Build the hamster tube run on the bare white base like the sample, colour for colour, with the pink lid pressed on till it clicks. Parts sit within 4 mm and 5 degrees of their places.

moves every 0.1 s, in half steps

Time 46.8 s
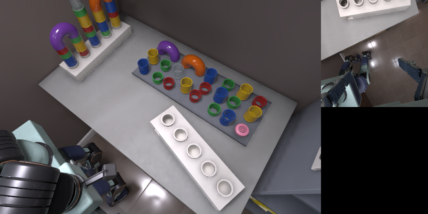C564 R449632256500600500569500427138e364540266

hold
hold
Re497504482
Re494506469
Re495508464
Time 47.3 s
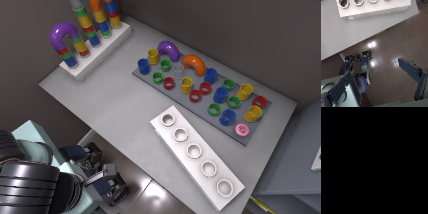C564 R449632256500600500569500427138e363541263

hold
Re498504486
hold
hold
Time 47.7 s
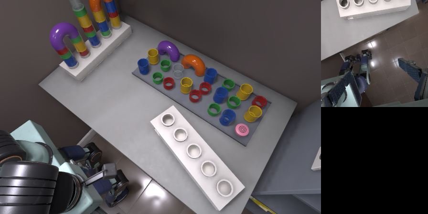C564 R449632256500600501569500427138e363542259

hold
hold
B500499501
B501495503
B502488507
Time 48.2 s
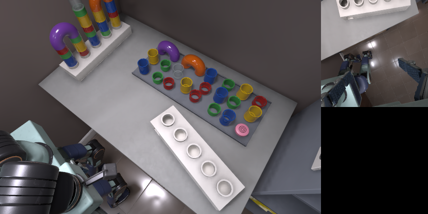C564 R449632256500600500569500427138e364542259

B503482510
B504477513
B506473516
B507469518
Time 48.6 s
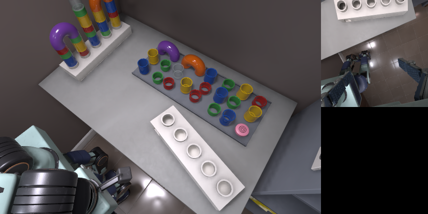C564 R458632253500600500572500430138e372542253

B507467519
B506465520
B506465520
B507465520
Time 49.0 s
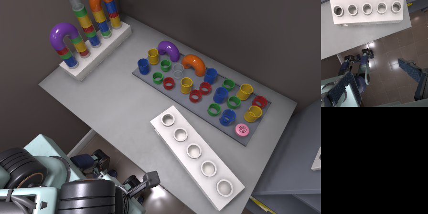C564 R470632250500600500575500434138e386542245

B507468519
B506471518
B505474516
B504479512
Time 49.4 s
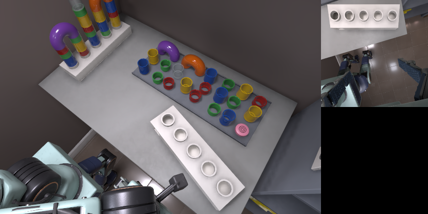C564 R484632248500600500579500439138e399542238

B503483509
B502490506
B501495503
hold
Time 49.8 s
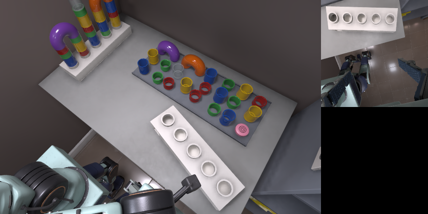C564 R489632247500600501580500440138e404542236

hold
hold
hold
R498510532500506500496
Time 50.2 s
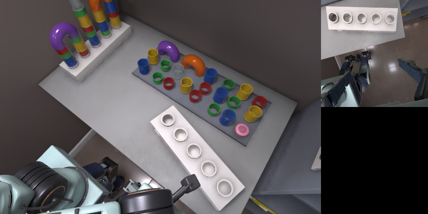C564 R488632248500600501580500440138e404542236

R497520567501512498491
R495528592501516498500
R495530600501518498495
R496530604501518498500
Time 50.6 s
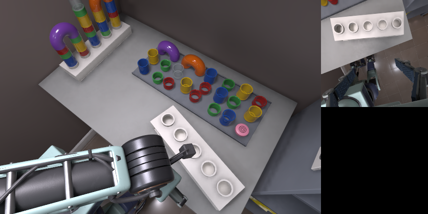C564 R488637265502600501573499432124e406540242

R495530605503518497494
R495530605503518495500
R495532605503518495494
R495532605503518497500
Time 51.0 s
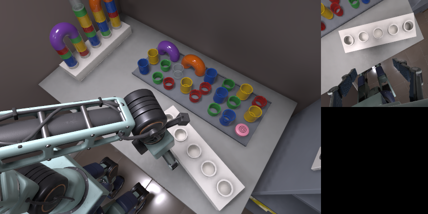C564 R487645291505600501561498421113e411539253

R495532607505518497494
R495530607505518497500
R495530607503518497495
R497530606503518497500
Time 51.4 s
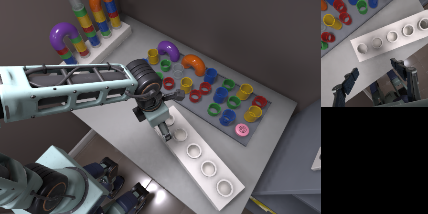C564 R485652314507600501550498413103e417540268

R497532606503518497494
R495532607503518495500
R495530607505518495494
R495530607505518497500
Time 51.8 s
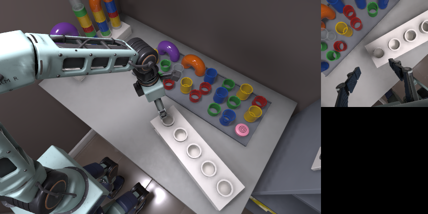C564 R484659337509600502537498407092e420543285

R496530604503518497495e502532584
R497532606503518497500
R495532607503518495494
R496530604503518495500
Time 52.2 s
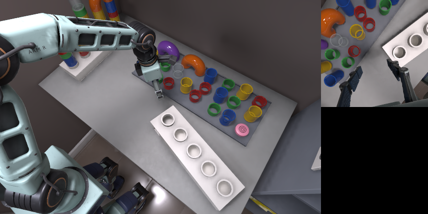C564 R483665357511599501525498403083e421552304

R496530604503518497494
R497532606503518497500
R496532604505518495497
R497526590503516497500
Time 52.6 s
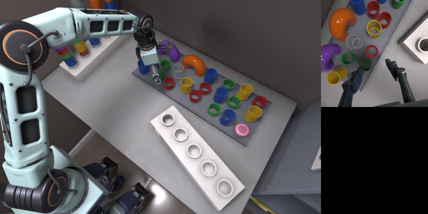C564 R482673383514599500510499400074e421564320

R497520569503512497500
R499510537
R499502513
R502498499502500499500
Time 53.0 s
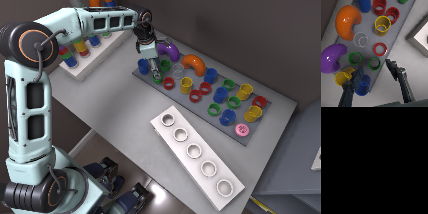C564 R482675390515599500506499400074e421571327

hold
hold
hold
R495522503
R491546504
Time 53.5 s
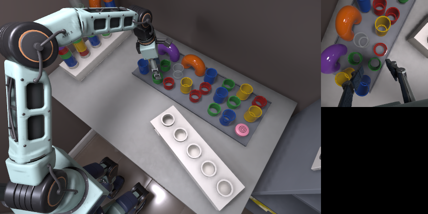C564 R482676390515599501506500400074e421571327

R493558504
R498558501
R500554500
R500546500500500500473
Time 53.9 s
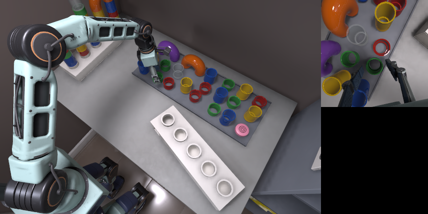C564 R481689390515599501506500400074e422576331

R500526500
R500510500
hold
R500500500
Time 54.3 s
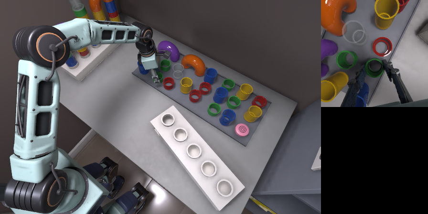C564 R481693390515599501506500400054e423578332

hold
R500500500500500500492
R500494500
R500470500
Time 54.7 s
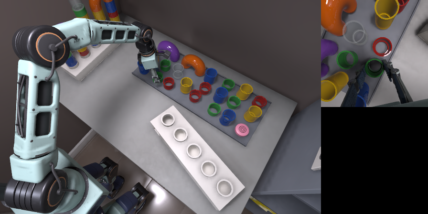C564 R481692390515599500506500400054e423578332

R500440500
R501418496
R505412486
R516424460501498502500
